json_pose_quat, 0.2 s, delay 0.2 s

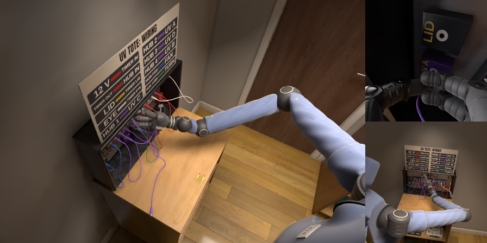R 923 23 291, 59 75 29, 35 9 -93, 0, tips 0 -10 160, 15 1 159, -15 4 158. Base. Camera 311 341 1132, 41 -45 -79, -68 -73 7
{"arm": {"position": [0.923, 0.023, 0.291], "rotation": [0.725, -0.581, 0.128, -0.347], "gripper": 0.000, "thumb": [0.000, -0.010, 0.160], "index": [0.015, 0.001, 0.159], "middle": [-0.015, 0.004, 0.158]}, "base": [0.000, 0.000, 0.000]}

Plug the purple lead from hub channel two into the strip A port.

{"arm": {"position": [0.934, 0.026, 0.290], "rotation": [0.726, -0.579, 0.150, -0.340], "thumb": [0.000, 0.001, 0.153], "index": [0.015, -0.002, 0.156], "middle": [-0.015, -0.002, 0.157]}}
